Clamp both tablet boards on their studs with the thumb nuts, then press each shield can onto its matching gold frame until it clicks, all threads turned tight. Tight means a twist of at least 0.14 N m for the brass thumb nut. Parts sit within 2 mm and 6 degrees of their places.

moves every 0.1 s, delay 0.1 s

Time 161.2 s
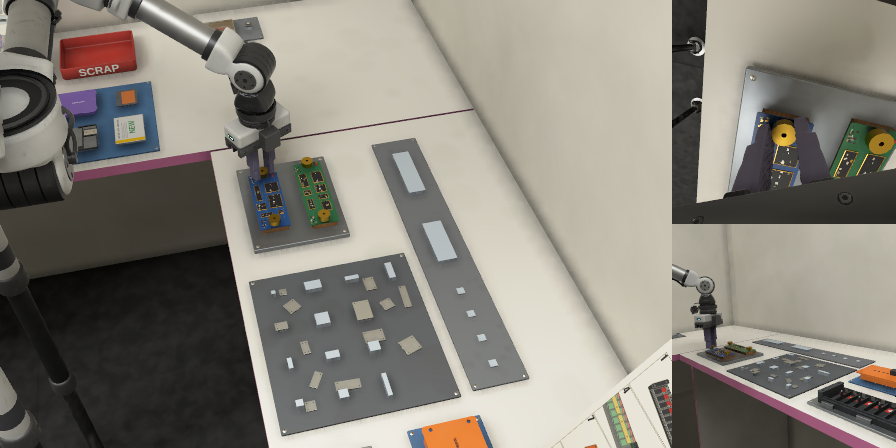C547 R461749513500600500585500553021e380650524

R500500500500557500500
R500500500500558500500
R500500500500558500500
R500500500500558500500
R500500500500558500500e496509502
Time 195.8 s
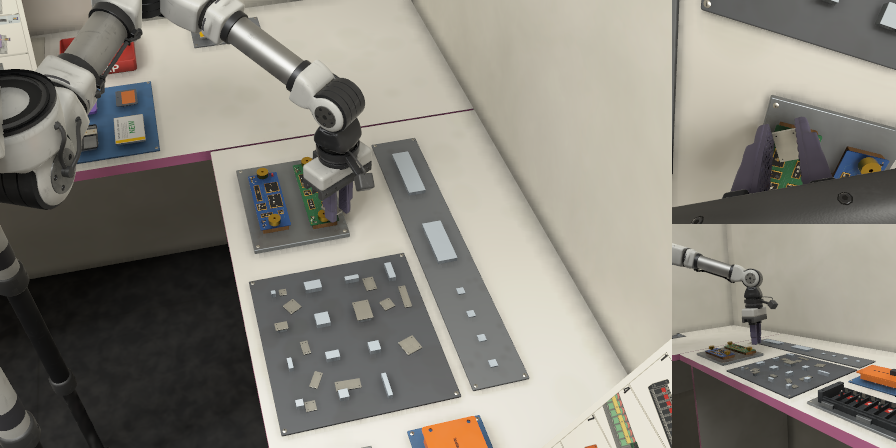C547 R494744485500600499423500436021e419657523

R484500550500528500500
R486502544500525500500
R489506535500520500500
R493510523500513500500
R497511510
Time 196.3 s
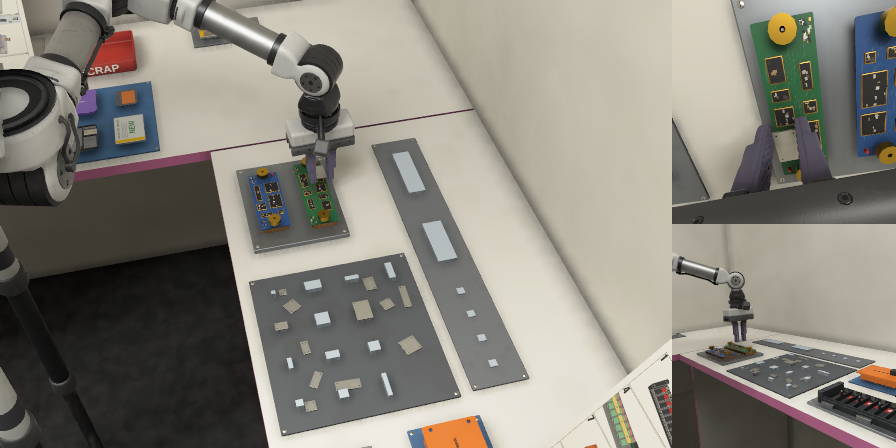C547 R487746507500600500403500474021e404659527

R499509502
hold
hold
hold
R500501500
R500503501
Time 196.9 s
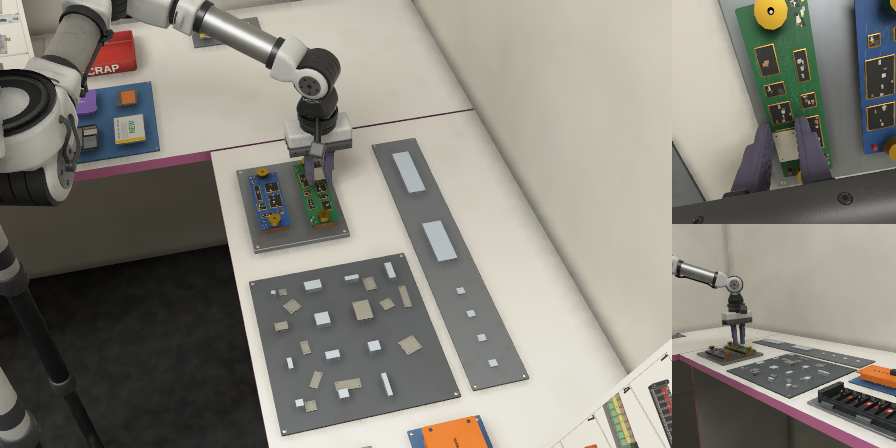C547 R487749509500600500403500477021e403661527

R500504501
R500503500
R500502500
hold
R500501500
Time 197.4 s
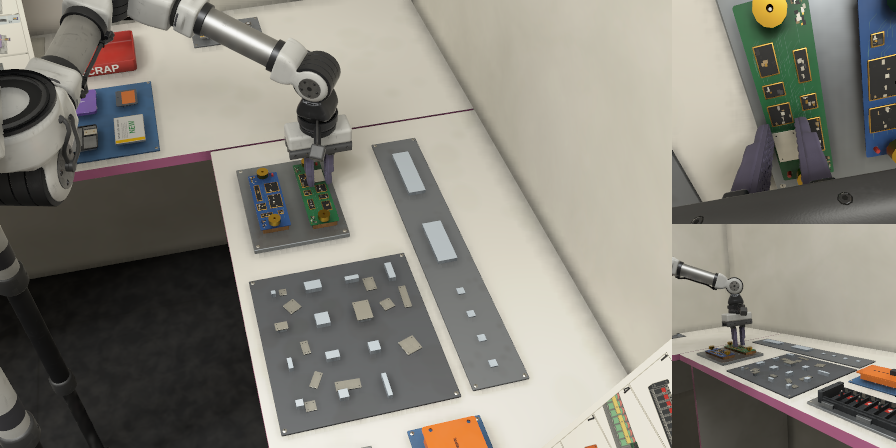C547 R487750509500600500403500477021e403662527

hold
hold
R500501500500500500510
R500501500500500500504
hold
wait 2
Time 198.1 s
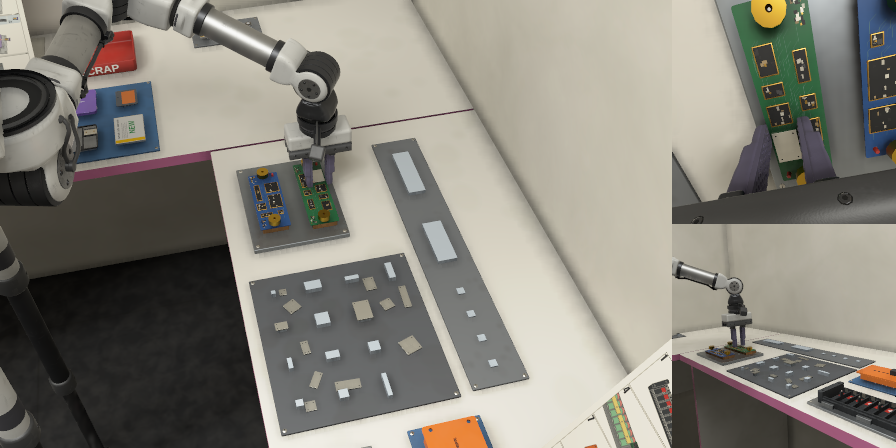C547 R487750509500600500403500477026e403662527

hold
R501499500
R501496500
R499495504
R497497511
R497499513
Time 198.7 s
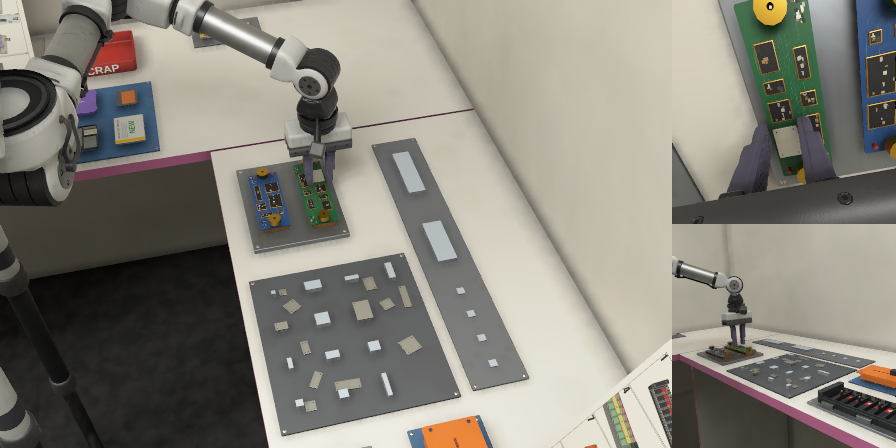C547 R487749510500600500403500477025e403661527

R498500508
hold
hold
hold
R500500500500500500475
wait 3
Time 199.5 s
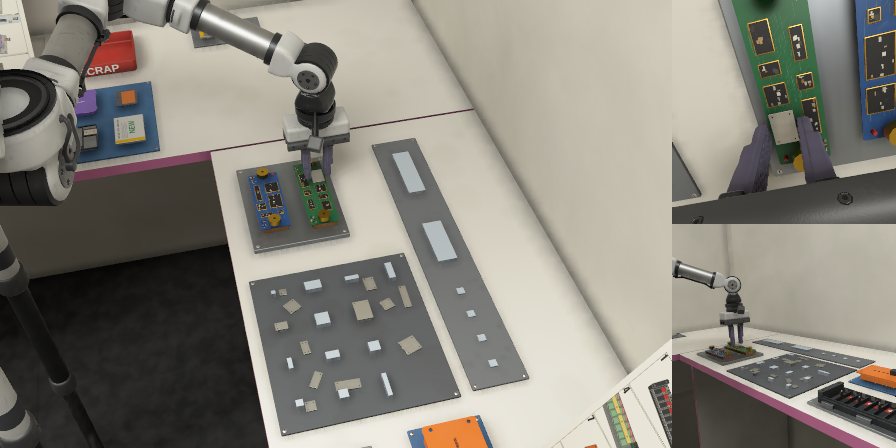C547 R486749513500600500403500476025e401661527

hold
hold
R500501500
R500503499
R500505499
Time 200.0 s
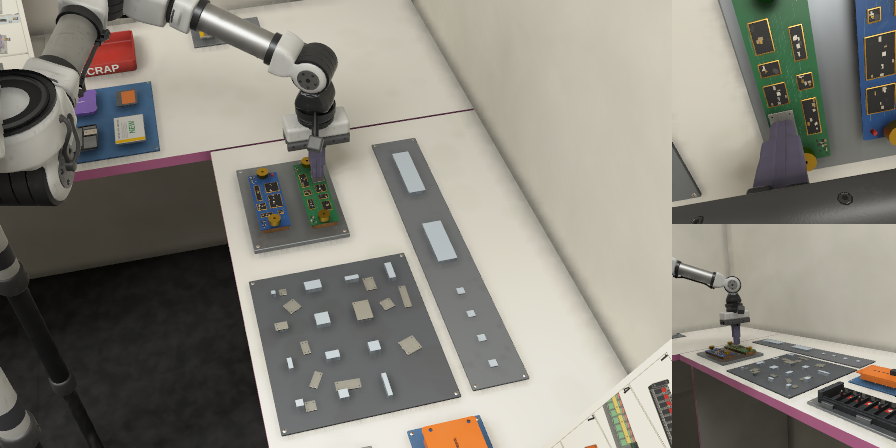C547 R486749513500600500403500476000e401661527

R500507499
R500509500
R499512500
R499513499
hold
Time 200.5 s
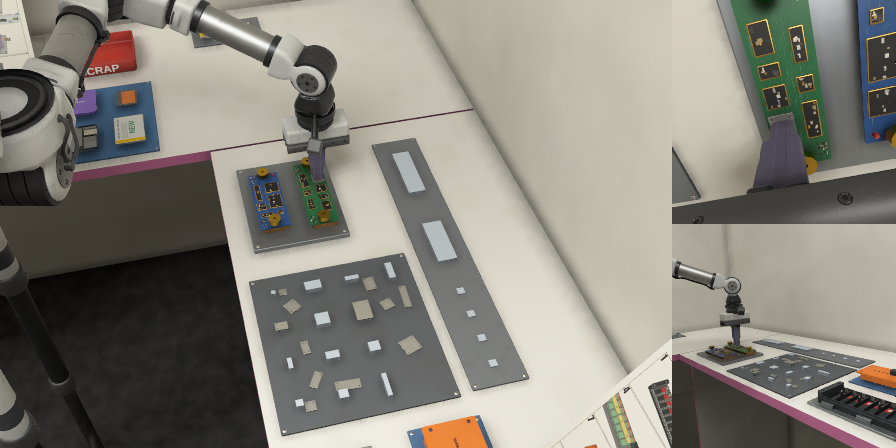C547 R486750513501600500403501476000e401662527

R499508499
R500501500
R500492500
R500481500
R500480500
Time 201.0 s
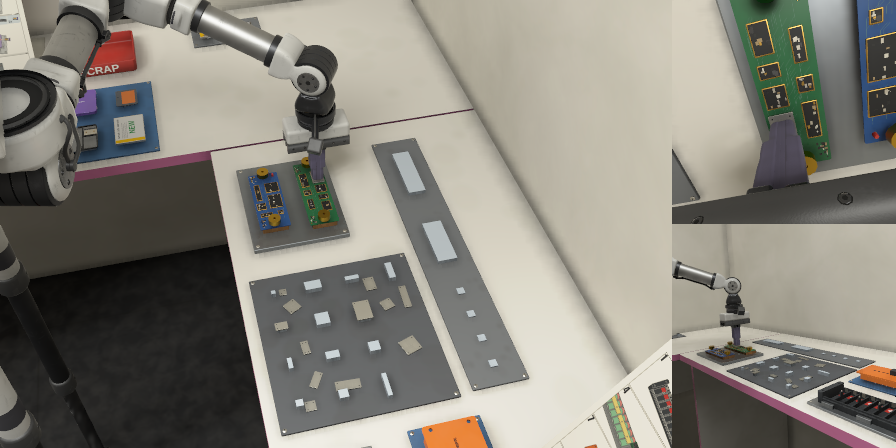C547 R486748513500600500403500476000e400660527

R500489500
hold
hold
hold
R498500486500500500528
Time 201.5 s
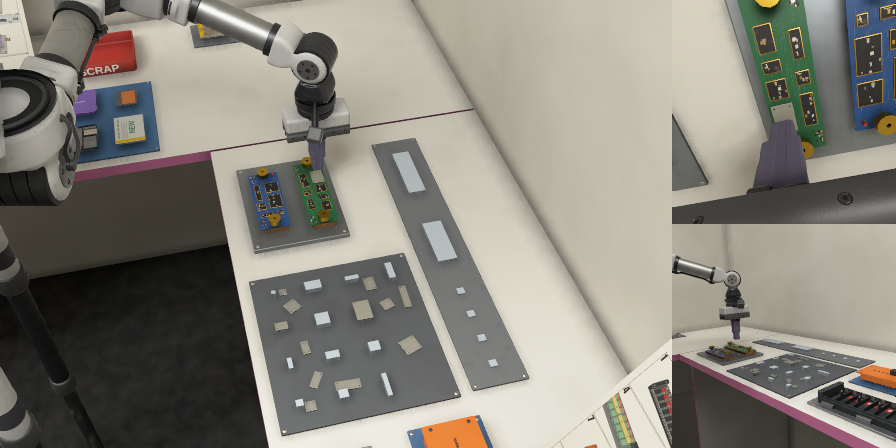C547 R486744513500600500403500477000e400658527

R495501470e502501500
R493500455e506498499
R492500447
R491500443
R491501442
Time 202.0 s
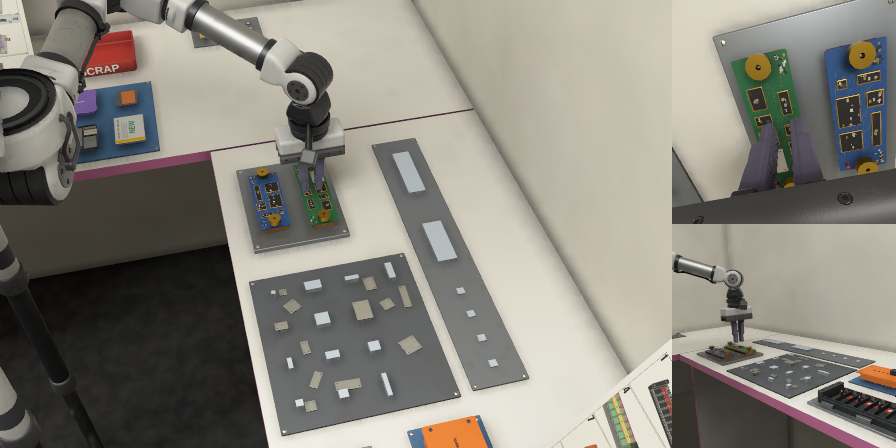C547 R483744496500600500403500476021e402657526

R491500442
R492500442
R491500442
R491500442
R491500443
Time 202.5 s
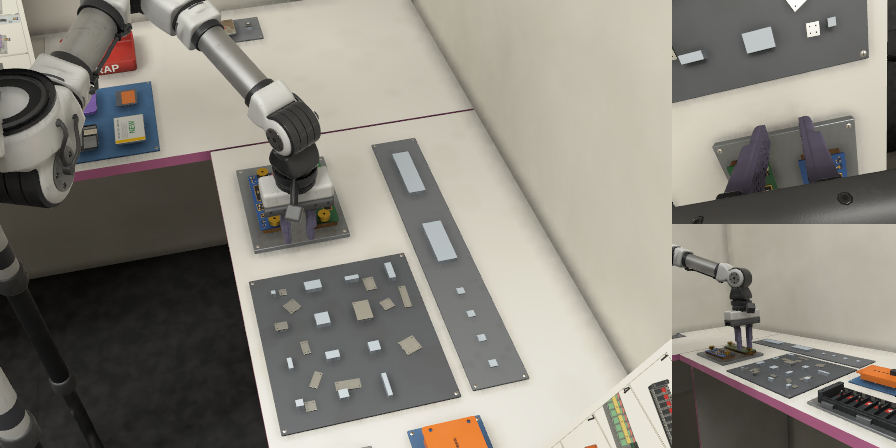C547 R478744462500600500403500476028e419655522

R491501443
R491501443
R492502446
R494509459
R496515475
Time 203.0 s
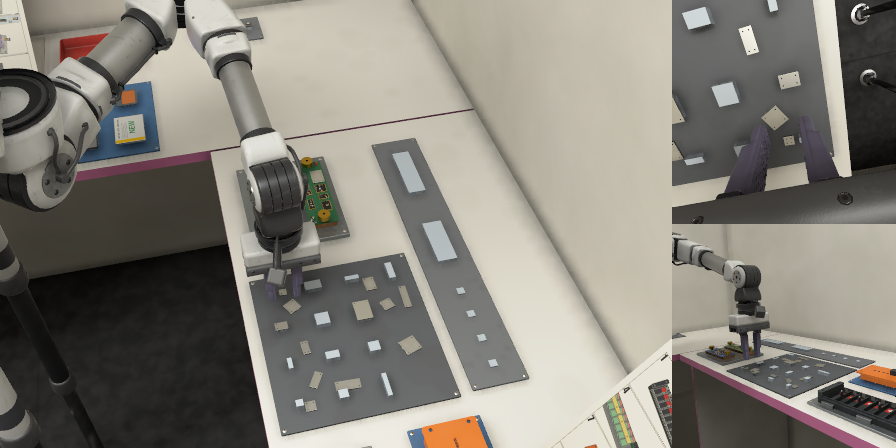C547 R474745436501600500403501476028e438657514

R498512489
hold
R500500500500500500500
hold
hold
R501505500
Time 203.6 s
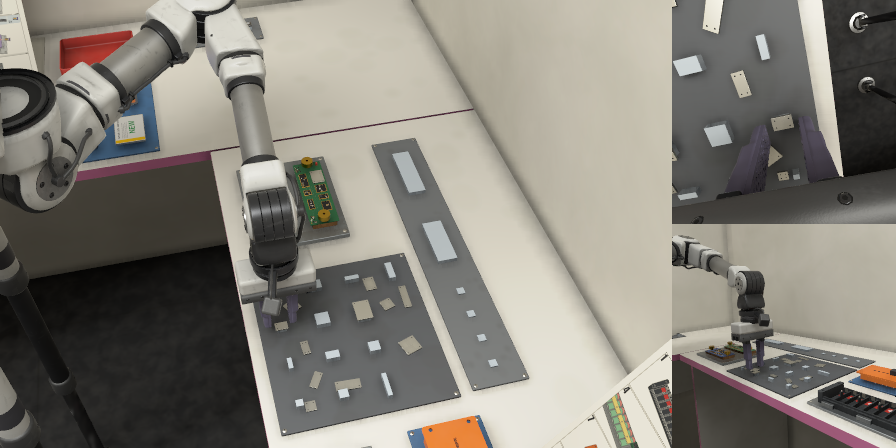C547 R473749429500600500403500476028e445660510

R502509500
R501509500
R500506500
R500504500
R500503500
